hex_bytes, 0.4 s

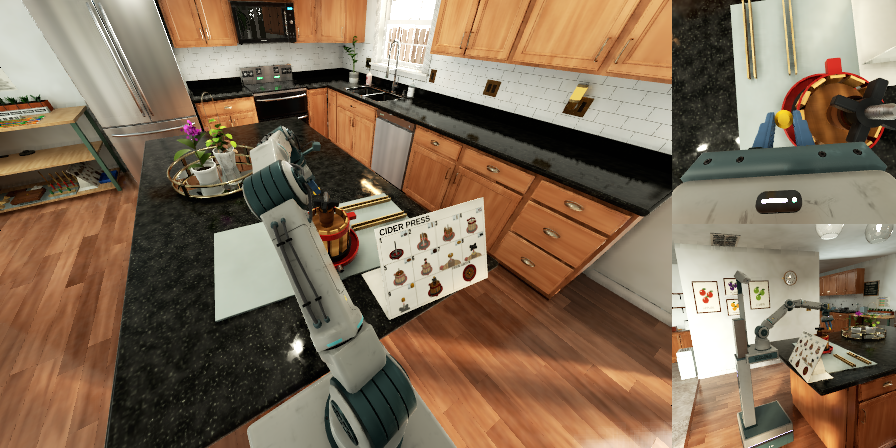R -75 478 751, 43 88 18, 37 1 -93, 25. Base. Head -31 41. Camera 719, 0 66 76, 100 0 0

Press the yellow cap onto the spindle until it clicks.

9D1BAD47B85F80374BFFF800800800800800
